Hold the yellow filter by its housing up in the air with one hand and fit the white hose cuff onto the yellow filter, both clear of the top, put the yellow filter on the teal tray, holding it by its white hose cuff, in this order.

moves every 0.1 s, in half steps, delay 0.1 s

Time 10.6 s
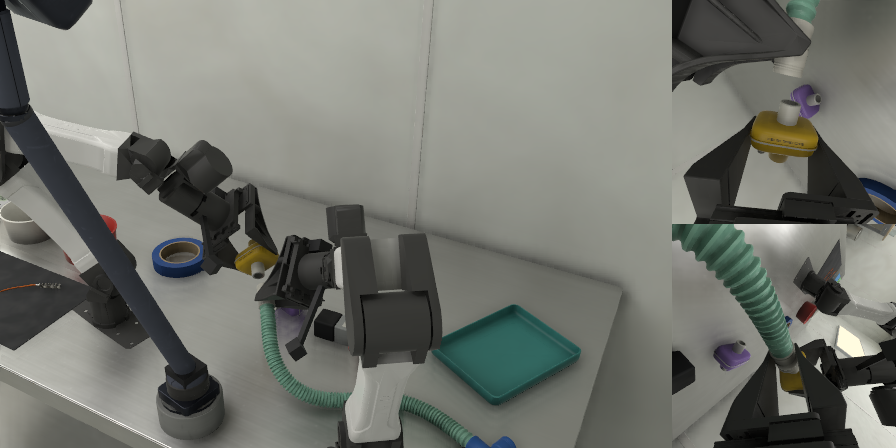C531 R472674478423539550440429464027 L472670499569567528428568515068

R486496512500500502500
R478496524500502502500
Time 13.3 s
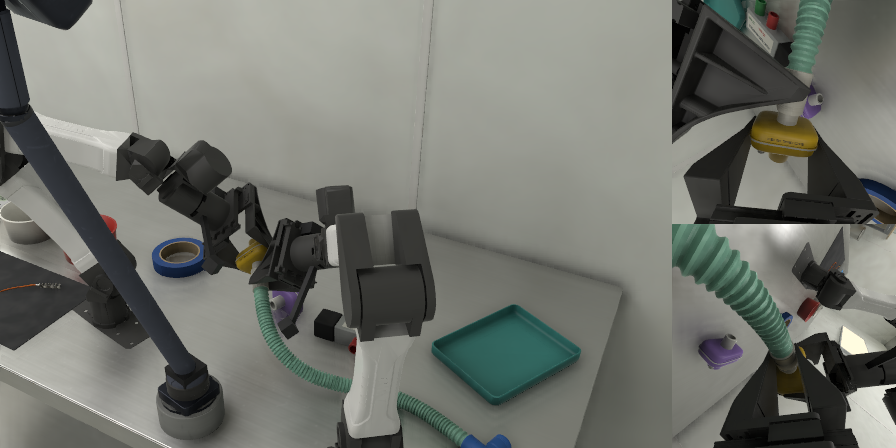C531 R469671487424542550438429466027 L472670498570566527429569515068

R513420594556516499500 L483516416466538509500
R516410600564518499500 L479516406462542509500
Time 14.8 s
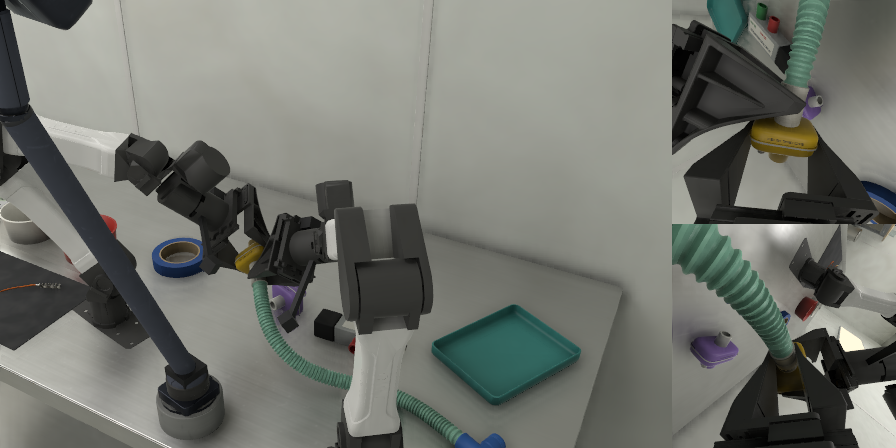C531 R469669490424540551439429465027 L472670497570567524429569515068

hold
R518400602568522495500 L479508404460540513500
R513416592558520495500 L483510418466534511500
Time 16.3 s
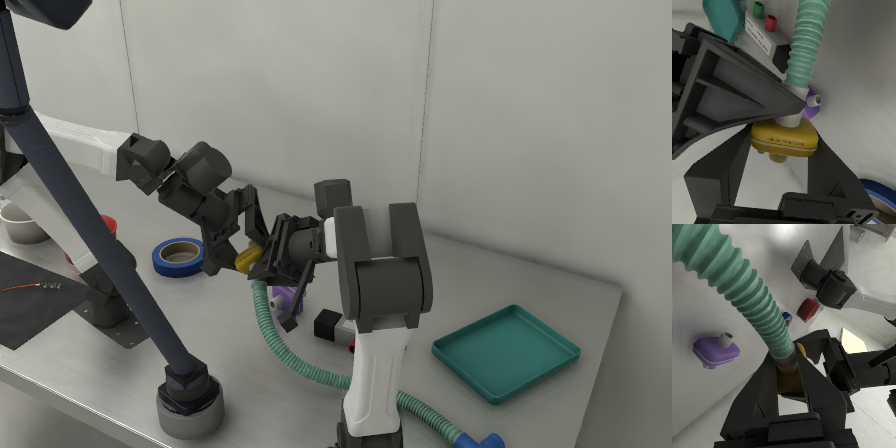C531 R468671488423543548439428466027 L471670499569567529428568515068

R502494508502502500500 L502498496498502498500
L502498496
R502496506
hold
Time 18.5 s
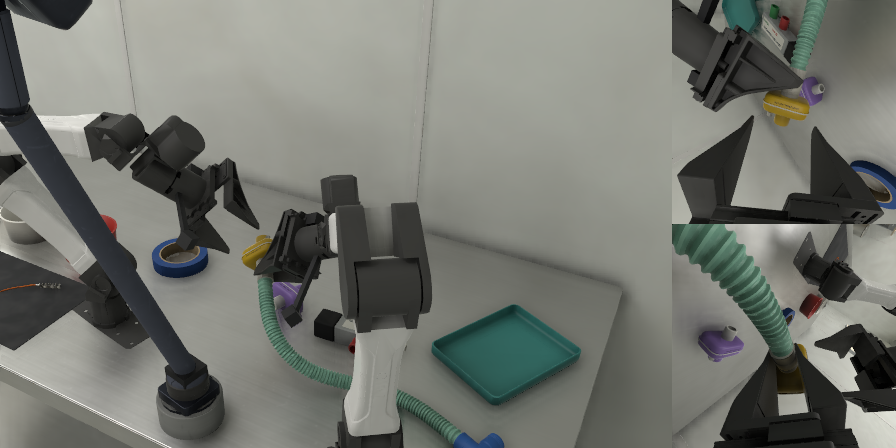C531 R474669491427545552436429472027 L462657501571564529431571512075

R600504516458540489500
R600508510454542491500
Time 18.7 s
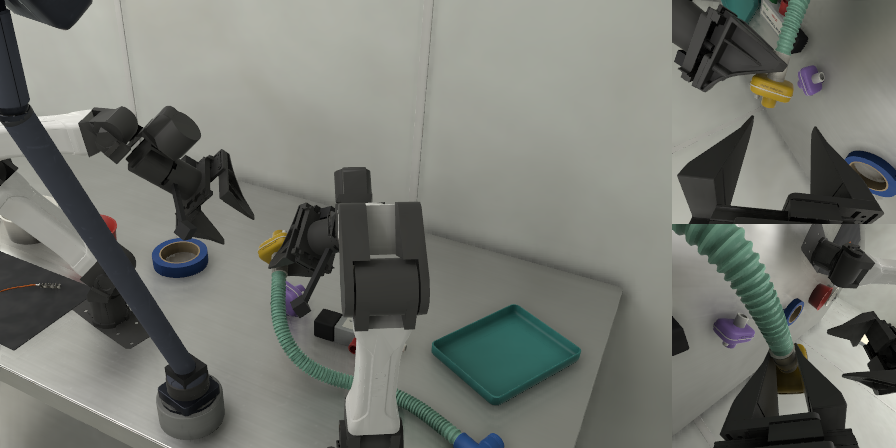C531 R479668493432548554433429479027 L461656503570565530430571511075

R596510507454544491500
R592510503452544493500
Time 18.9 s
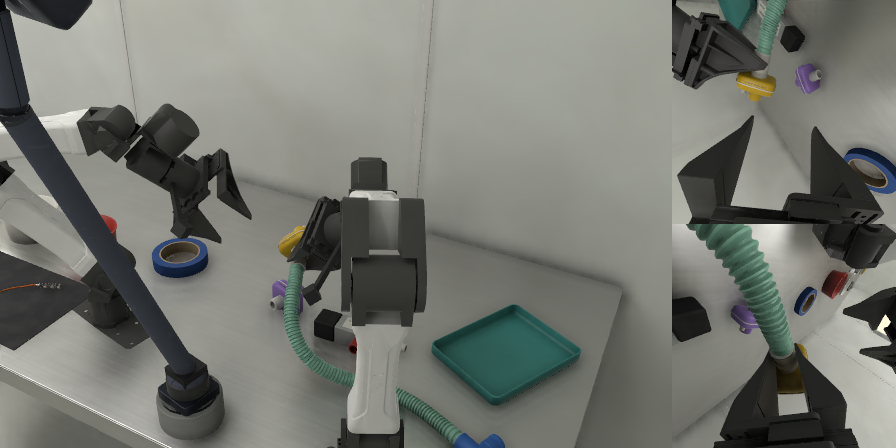C531 R488667497440556557429430495027 L460657504570566529429569513075

R590506501454546493500 L496502496
R590504501454546495500
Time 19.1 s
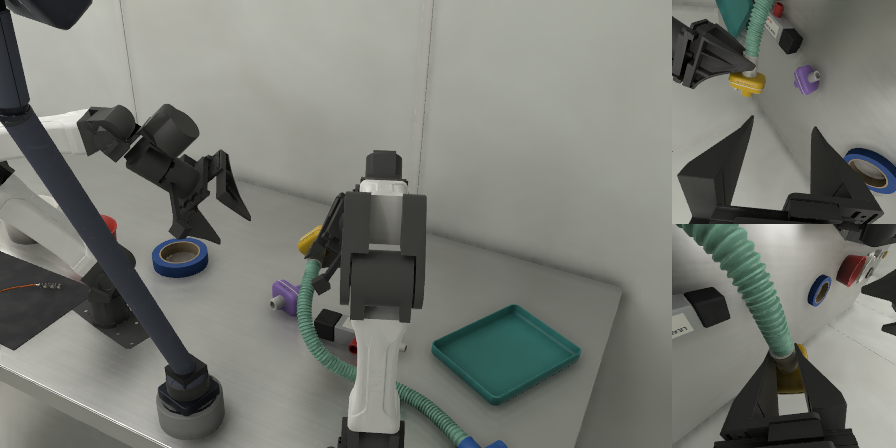C531 R495667498447562558428431508027 L460657503570566528429569513075

R590504497454548495500
R588504495456548495500
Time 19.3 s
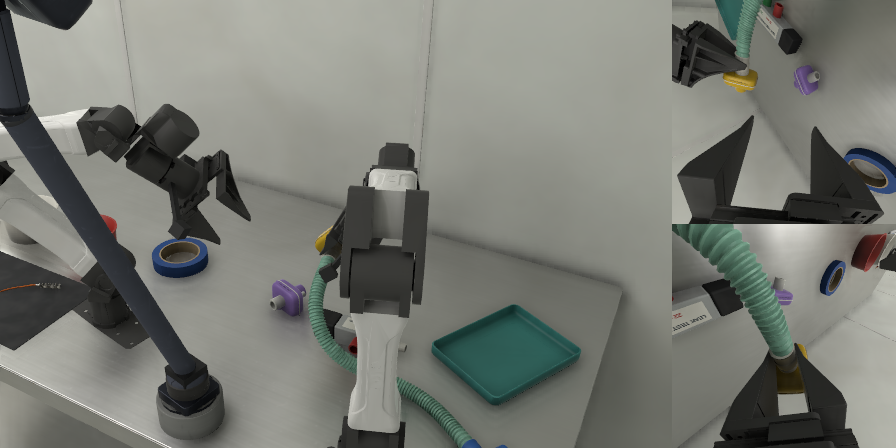C531 R500666499453566558428433518027 L460657503570566528429569514075

R588506491456550493500
R590508489458550493500
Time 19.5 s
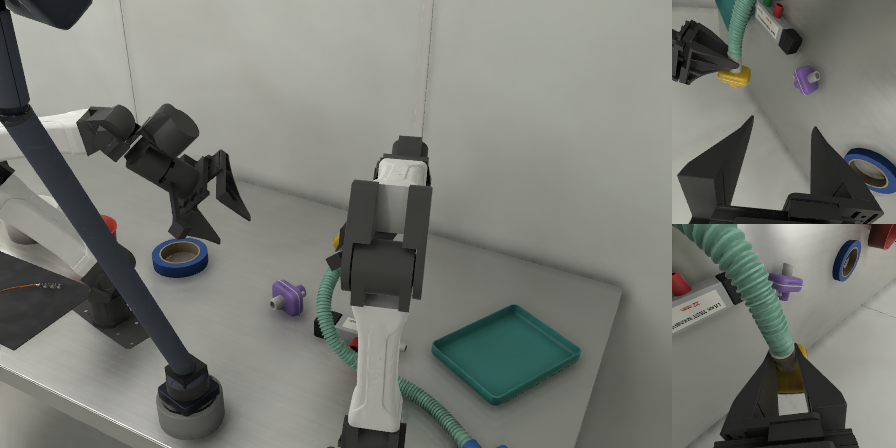C531 R507666501460572557430436532027 L460657503570566528429569514075

R594510487460552491500
R598514483462552489500
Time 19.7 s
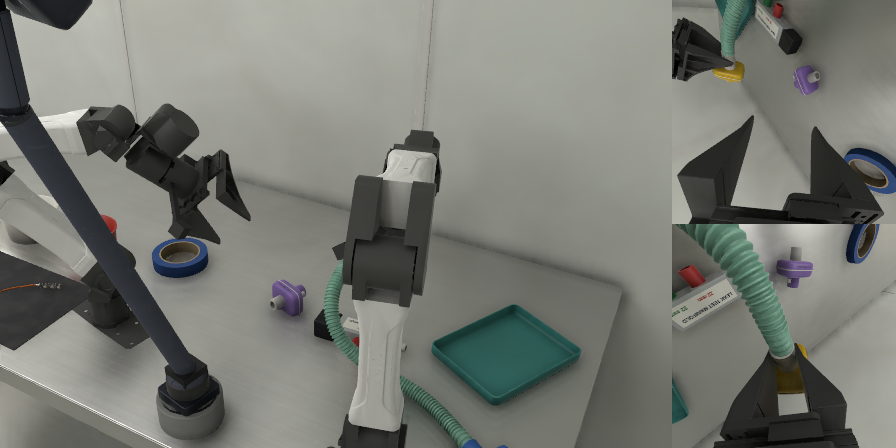C531 R515665501470578555434442547027 L460657503570566528429569514075

R600518476462552485500
R604524470464550481500
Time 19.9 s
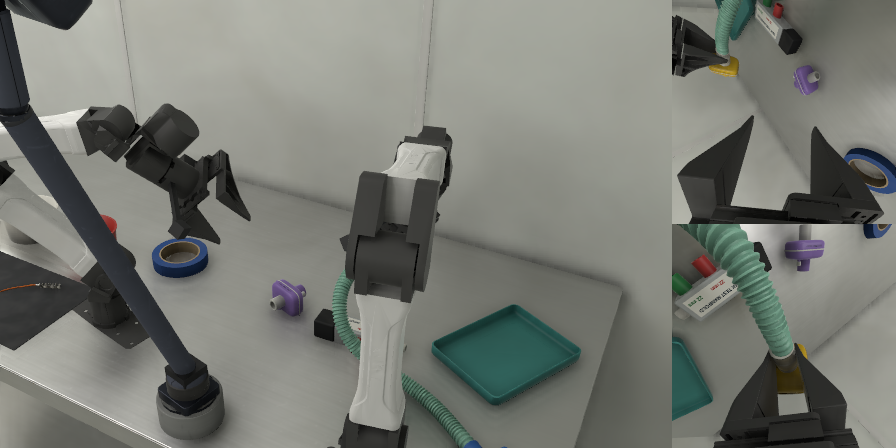C531 R521666501476582553438446556027 L460657503570566528429569514075

R607530464466550479500
R613538460468548474500
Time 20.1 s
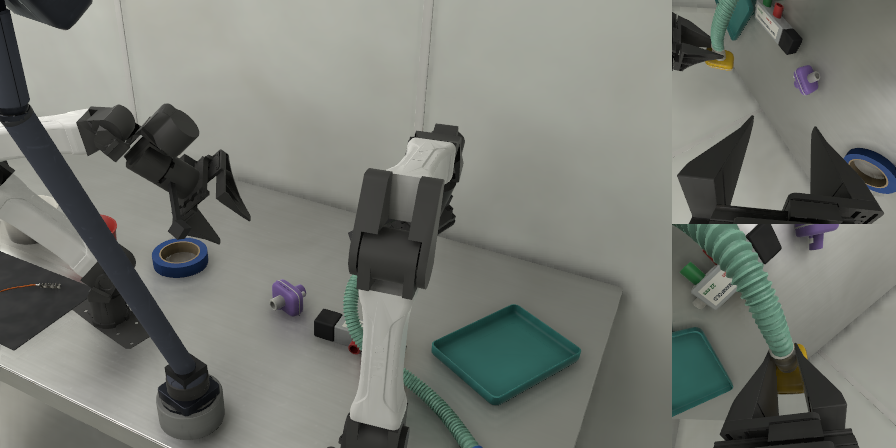C531 R530667500488587548444454569027 L460657503570566528429569514075

R617544456470548470500
R623550452471544466500
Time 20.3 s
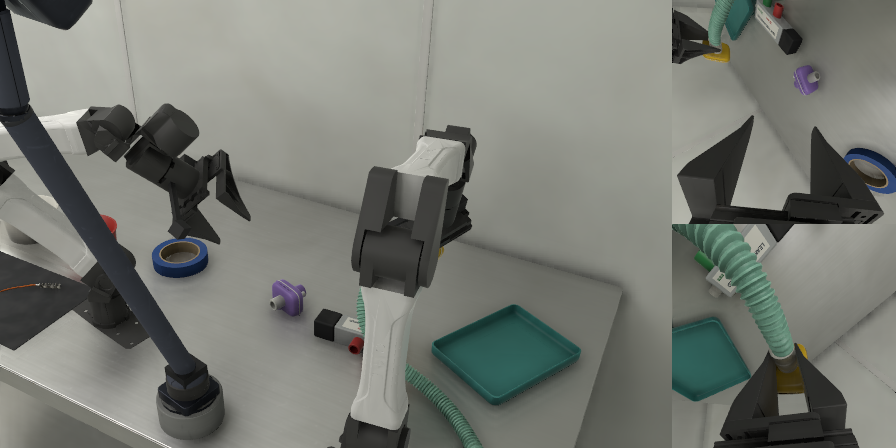C531 R538670498497591542450462578027 L460657503570566528429569514075

R627556448473542462500
R629562446475540460500
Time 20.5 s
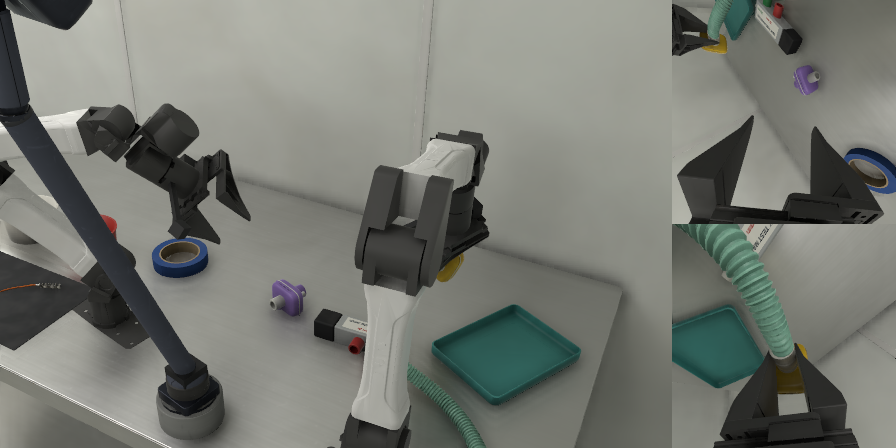C531 R544672496505592538455469583027 L460657503570566528429569514075

R629564450477536458500
R625560458481532460500
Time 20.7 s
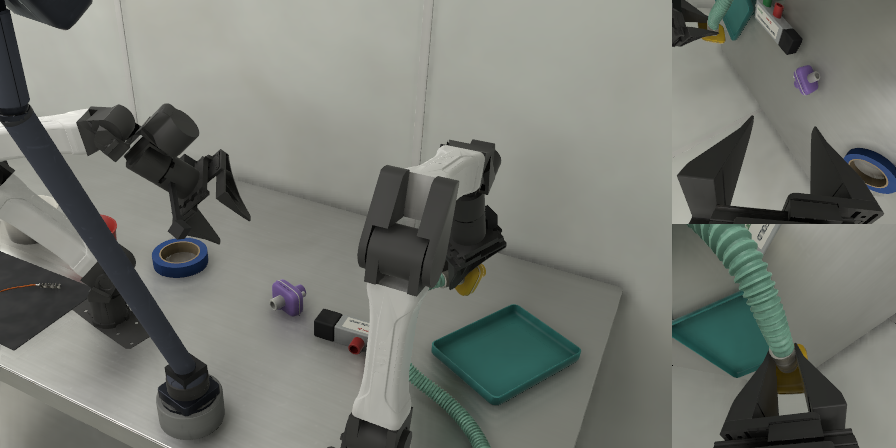C531 R552677491516594530461478589027 L460657503570566528429569514075

R615554464485526462500
R598542473490520468500
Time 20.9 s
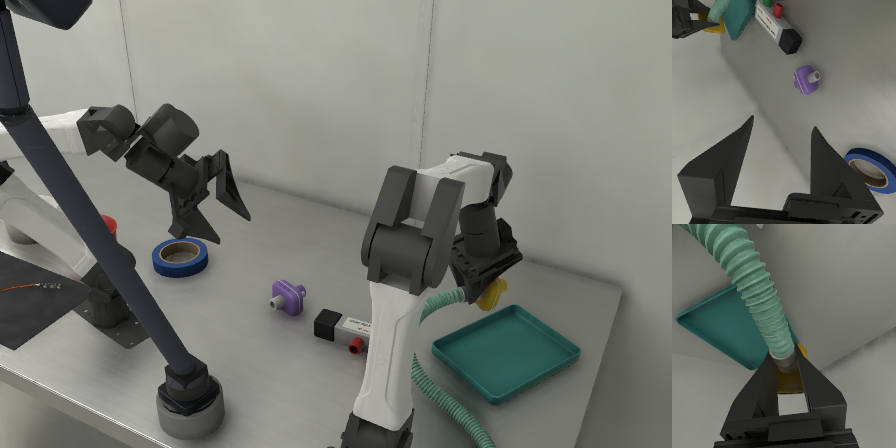C531 R562683487528594521468488594027 L460657503570566528429569514075

R580532479492514474500
R556520489494508480500
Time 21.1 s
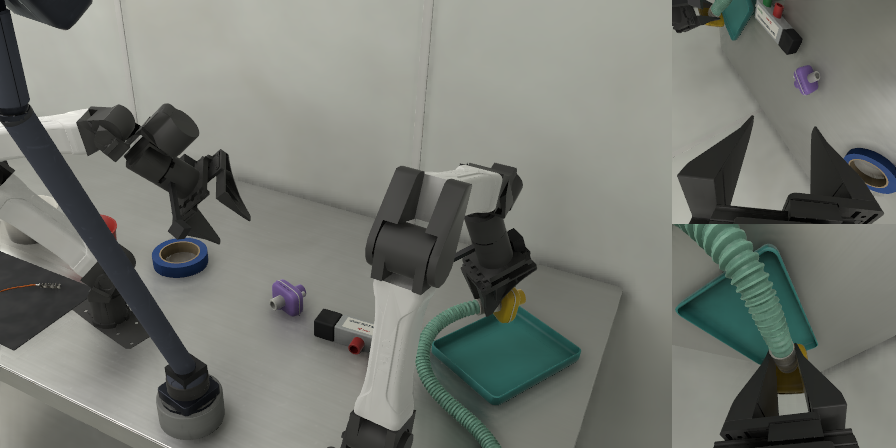C531 R569686484535592517473493596027 L460657503570566528429569514075

R536510495
R522504498498502490500
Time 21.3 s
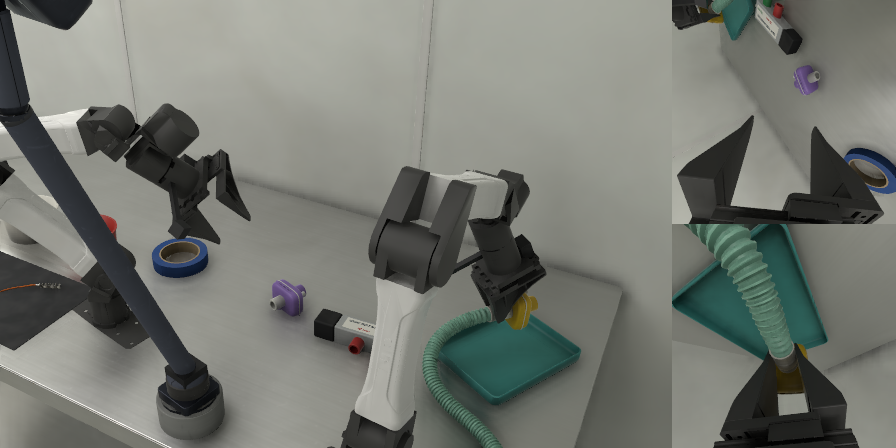C531 R572688483538591515475495597027 L460657503570566528429569514075

hold
hold
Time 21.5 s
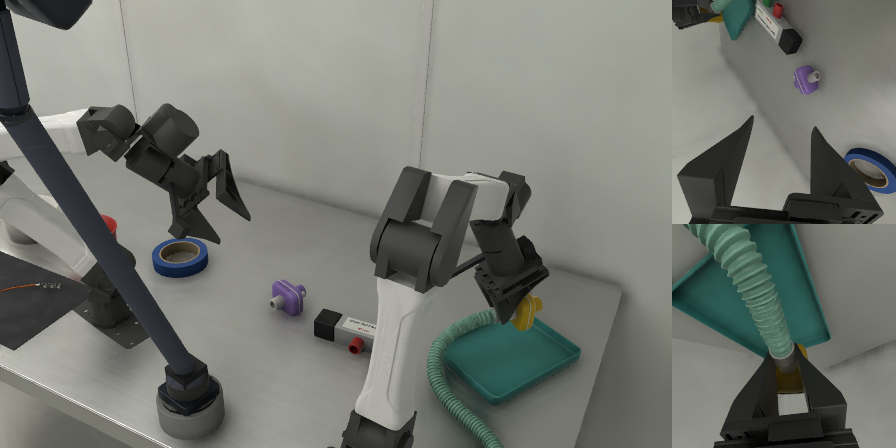C531 R573688483540591514475496597027 L460657503570566528429569514075

hold
hold
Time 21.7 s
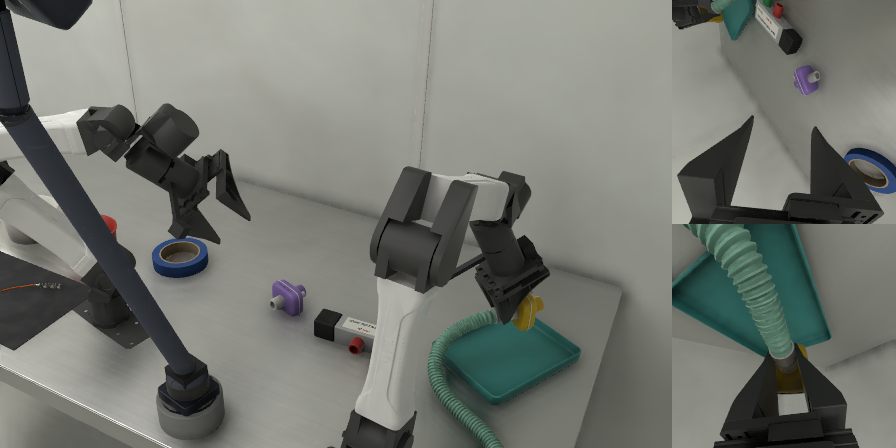C531 R574688483541590514476496597027 L460657503570566528429569514075

R504512498496500500500
R500524498494498502500
R498534498492498504500
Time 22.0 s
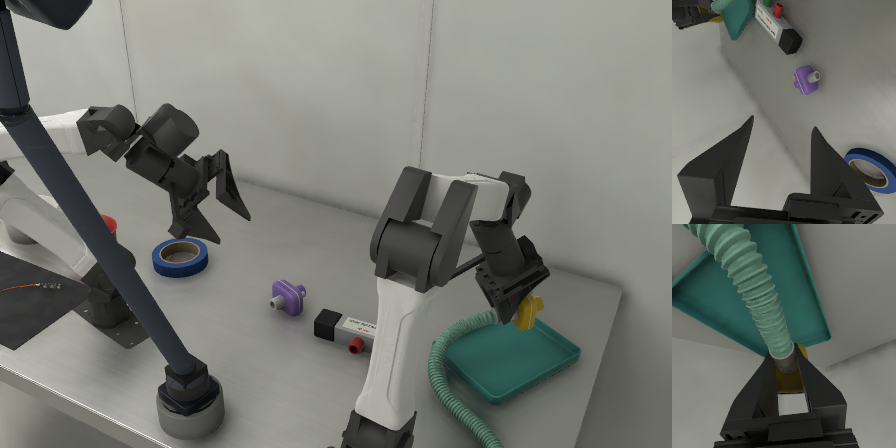C531 R574689483540590514476496597027 L460657503570566528429569514075

R496538500490498504500
R496540500490498506500
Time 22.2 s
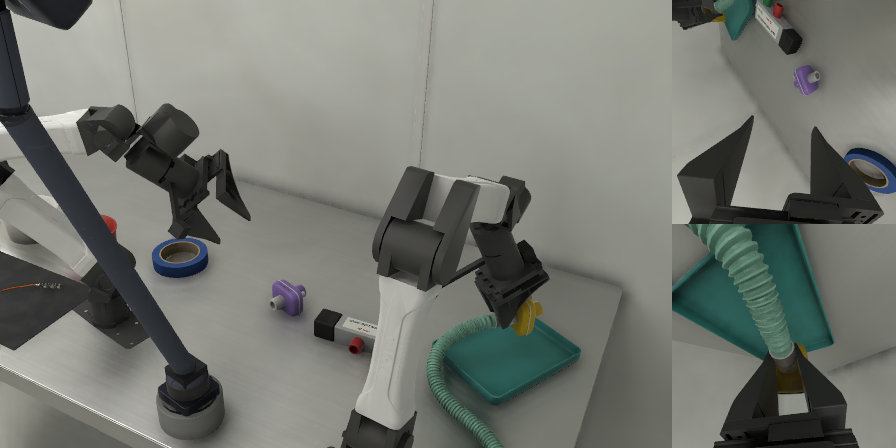C531 R573692483539592511475498597027 L460657503570566528429569514075

R496540500490498506500
R496538500490498506500
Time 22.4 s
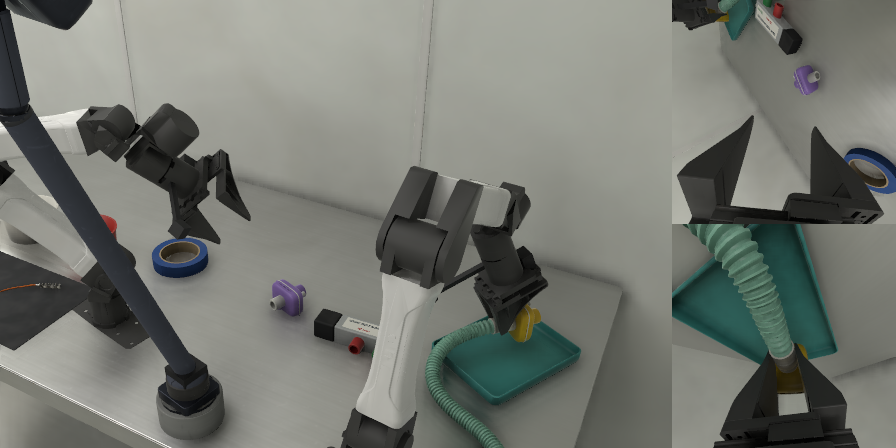C531 R573695483537593509475501597027 L460657503570566528429569514075

R496532502492498504500
R498524502
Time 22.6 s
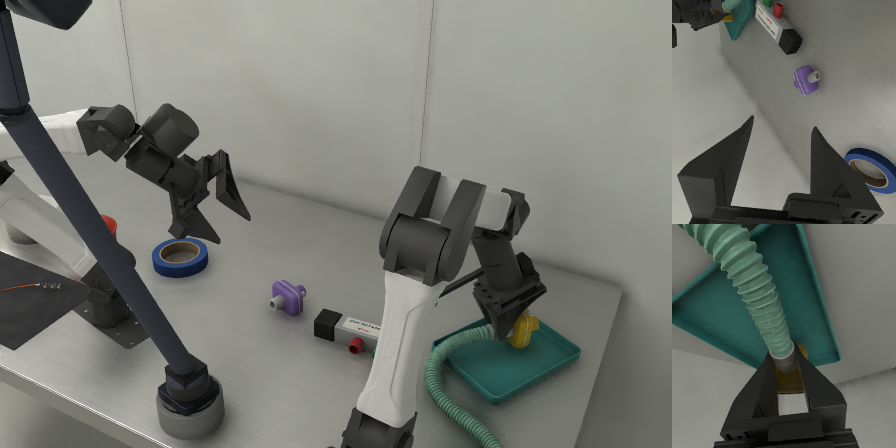C531 R572697483535593507475502597027 L460657503570566528429569514075

hold
hold
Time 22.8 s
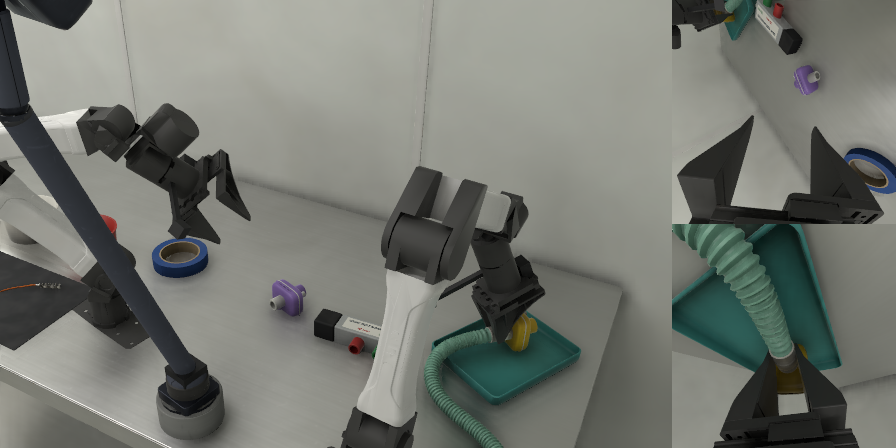C531 R572699483535593506475504597027 L460657503570566528429569514075

R500508502500500502535
hold
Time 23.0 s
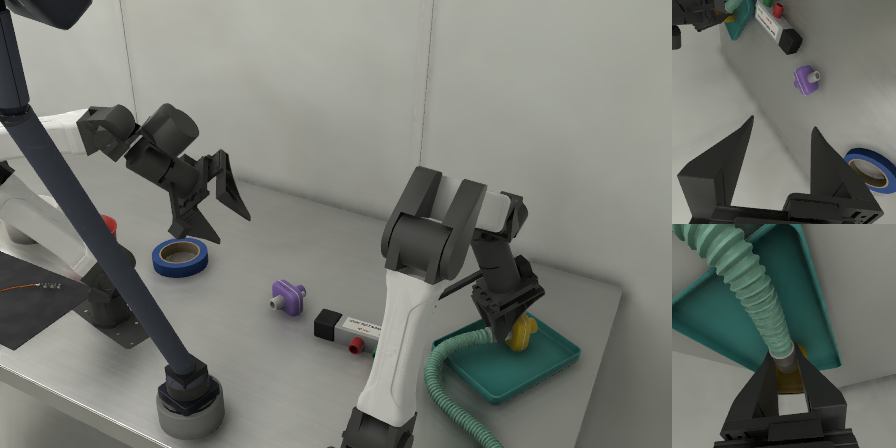C531 R572699483535594506475504597040 L460657503570566528429569514075

hold
R500502504
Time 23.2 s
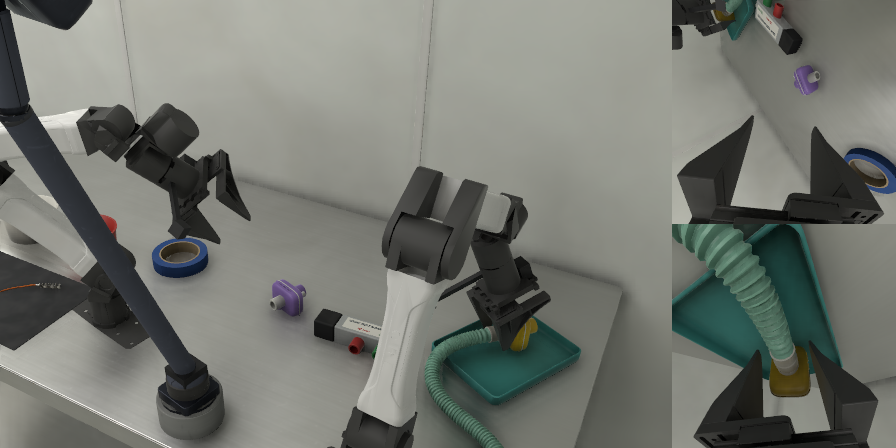C531 R572699483535594505475504597062 L460657503570566528429569514075

hold
R500502504
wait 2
R498498504
R494480502
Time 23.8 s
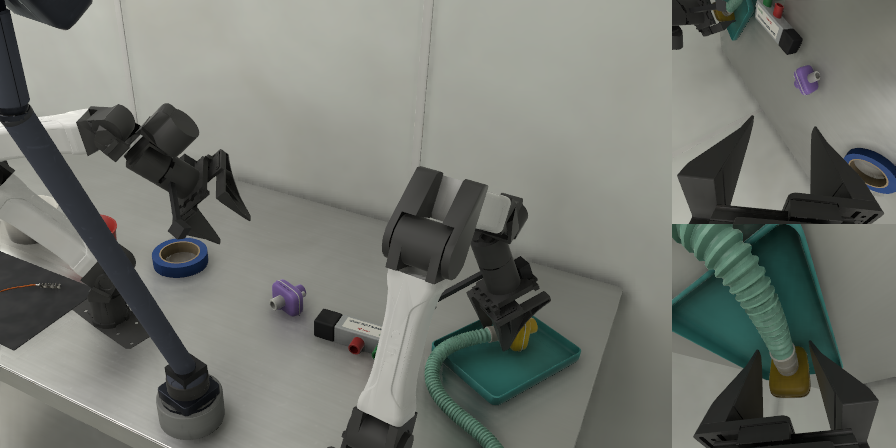C531 R572699483535594505475504597062 L460657503570566528429569514075

R488458500
R478426496
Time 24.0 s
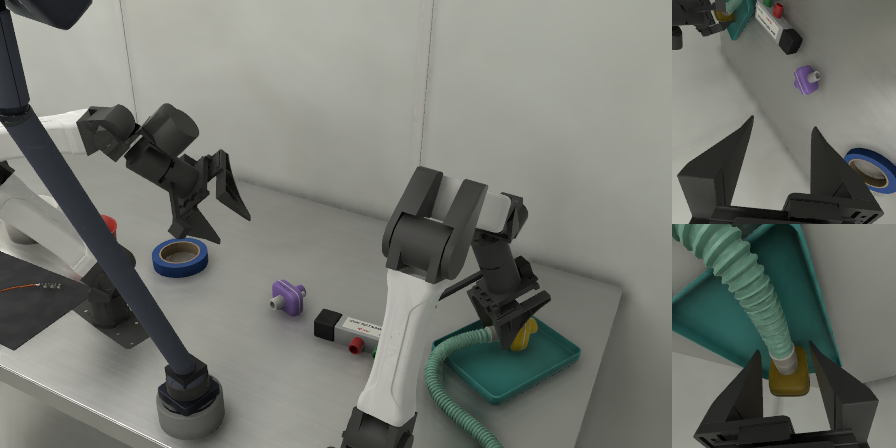C531 R572698483535593506474503597062 L460657503570566528429569514075

R466402491
R458394483
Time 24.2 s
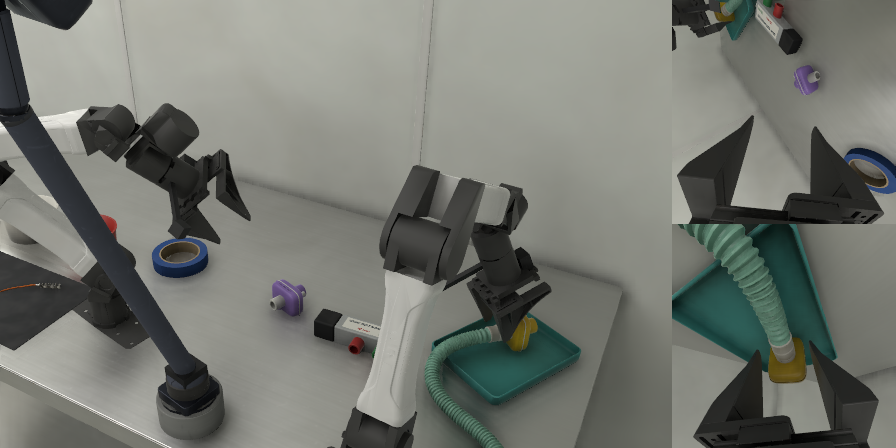C531 R571691484536593508474502596062 L460657503570566528429569514075

R452400475494502504500
R456418469
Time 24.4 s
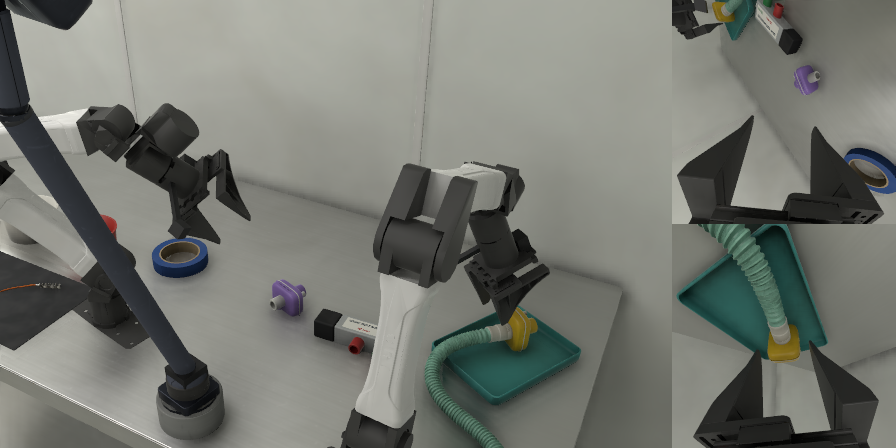C531 R570684485537593510473500596062 L460657503570566528429569514075

R462438471
R474462472
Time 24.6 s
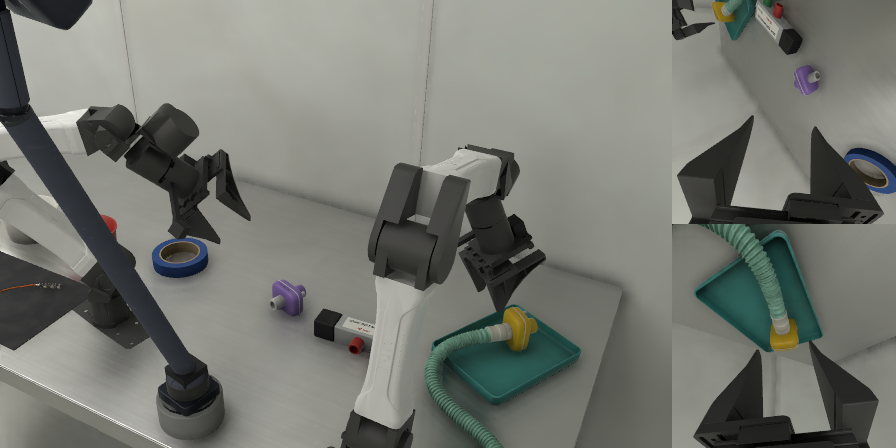C531 R567678484536593510473500596062 L460657503570566528429569514075

hold
hold
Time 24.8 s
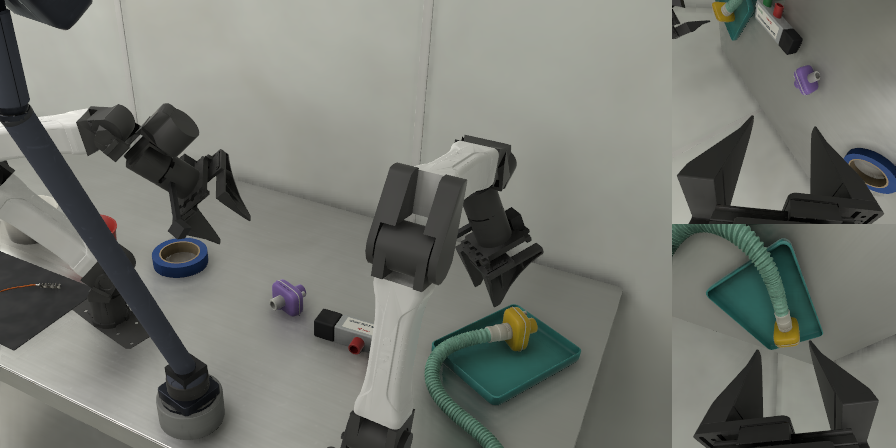C531 R565675482535593508473502596062 L460657503570566528429569514075

hold
hold
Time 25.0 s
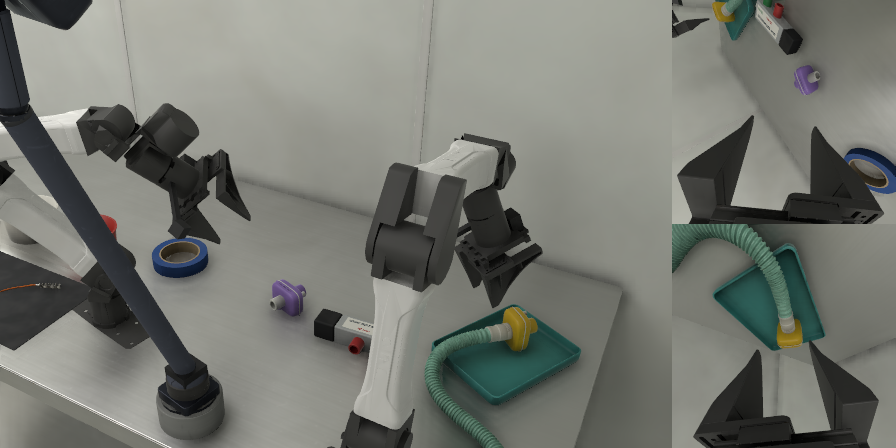C531 R564675481534594507473503596062 L460657503570566528429569514075

hold
hold
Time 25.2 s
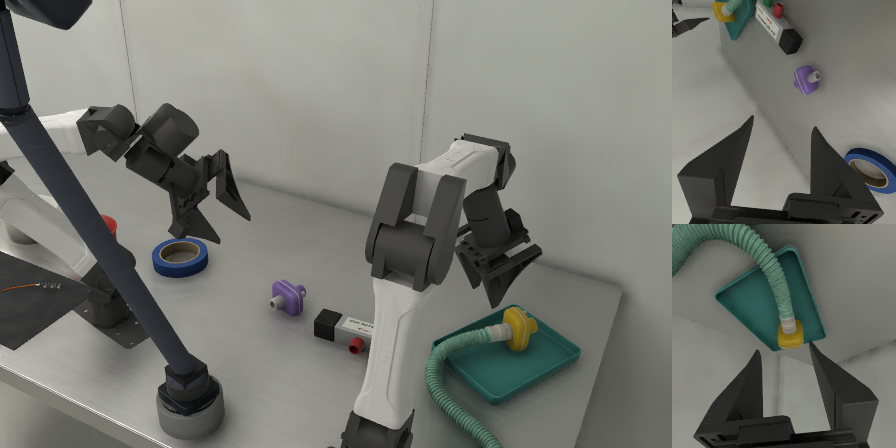C531 R564675481534594506473503596062 L460657503570566528429569514075

hold
hold
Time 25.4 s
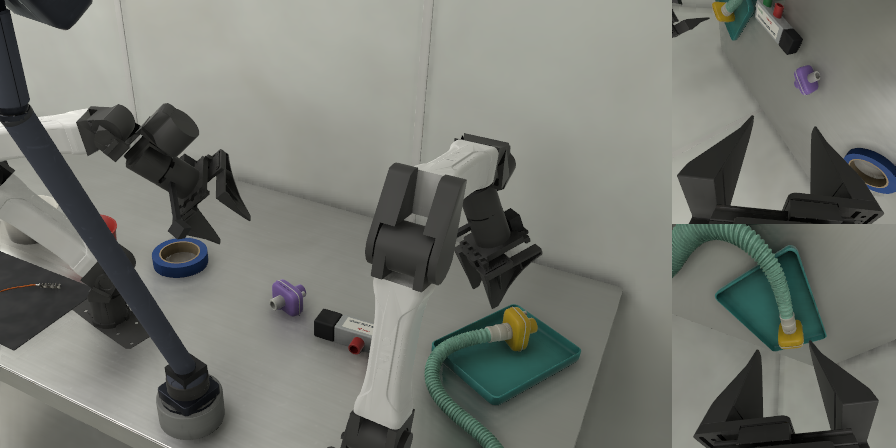C531 R564675481534594506473503596062 L460657503570566528429569514075

hold
hold
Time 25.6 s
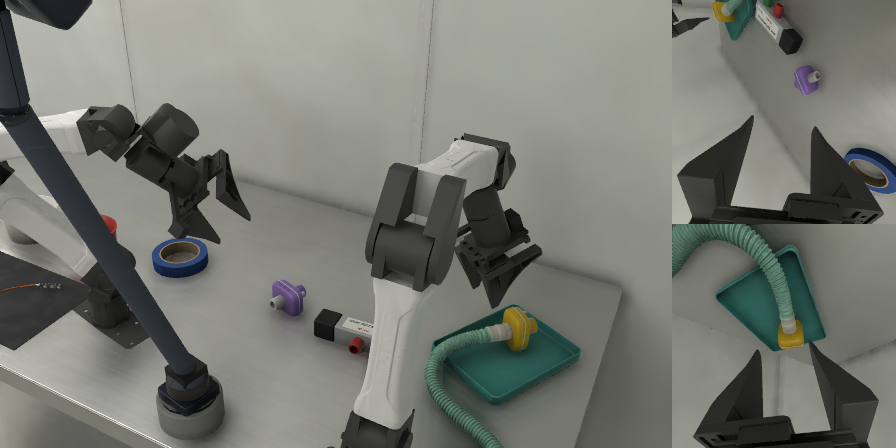C531 R564675481534594506473503596062 L460657503570566528429569514075

hold
hold
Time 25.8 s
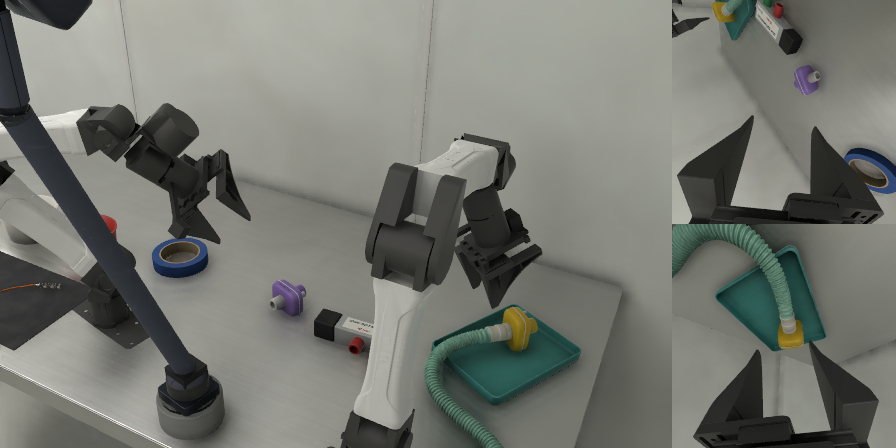C531 R564675481534594506473503596062 L460657503570566528429569514075

done
